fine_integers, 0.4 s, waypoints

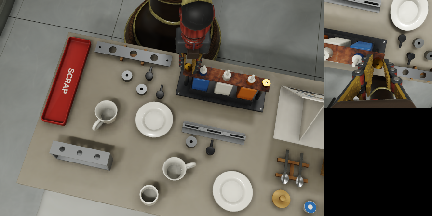R 476 352 154, 0 0 -100, 57 -82 0, 22. Camera 965 582 1221, -29 -19 -94, -57 82 0
47636,35165,15401,-29959,-9442,16,2220

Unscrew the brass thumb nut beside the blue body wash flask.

47550,35216,15409,-22456,-21978,37,1652
